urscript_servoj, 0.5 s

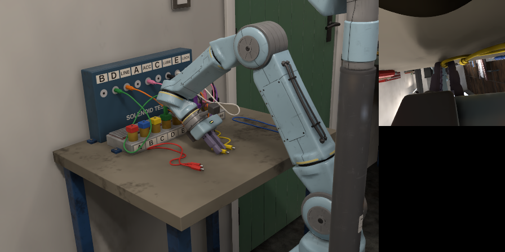R joints -3 24 2 103 -48 121 -48, 407 5 14, -69 -16 -70, 23 -97 0, 11. Torso joints 296. Camera -374 836 504, 69 -64 -34, -70 -72 -5
servoj([-0.0503, 0.4157, 0.0325, 1.7980, -0.8440, 2.1196, -0.8407])
rq_move(216)
set_torso([0.296])

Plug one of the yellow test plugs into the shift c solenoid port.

servoj([-0.0694, 0.3425, 0.0177, 1.7533, -0.8364, 2.1608, -0.7536])
rq_move(255)
